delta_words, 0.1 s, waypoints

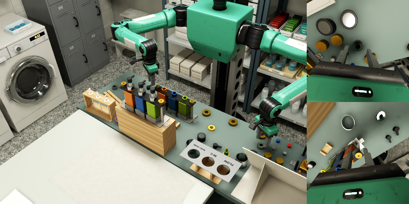R -78 989 1330, 0 100 0, -36 0 93, 32. L 438 1114 983, 0 100 0, -35 0 94, 52. Base. Camera 1162, -5 65 76, 100 7 0

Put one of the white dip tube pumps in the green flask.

R left 82 up 10 near 23 tipaway 0 L left 1 near 1 tipaway 0 B500500500
